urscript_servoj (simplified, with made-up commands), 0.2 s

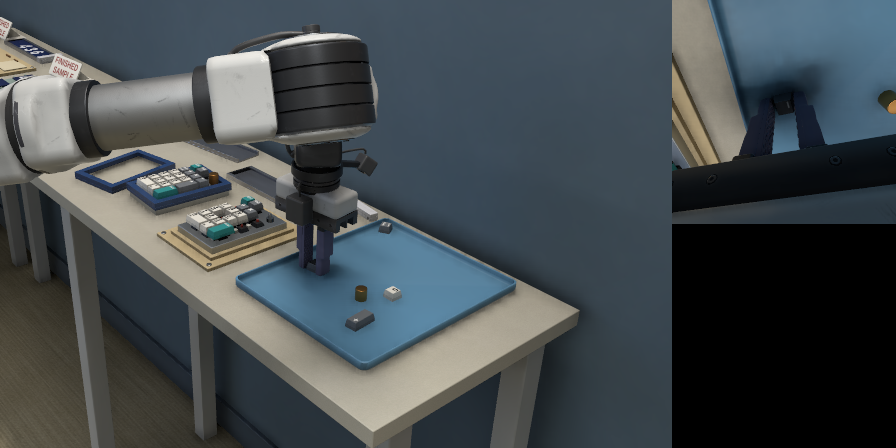R joints 37 103 -110 109 -84 67 46, 696 110 16, -1 0 -100, 37 -93 0, 21. Torso joints 627. Base. Camera 225 -798 593, 43 78 -45, 88 -47 3
servoj([0.6497, 1.7916, -1.9183, 1.9038, -1.4582, 1.1758, 0.8110])
rq_move(206)
set_torso([0.627])
set_base([0.000, 0.000, 0.0000])

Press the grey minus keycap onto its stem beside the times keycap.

rq_move(222)
set_base([0.000, 0.000, 0.0003])
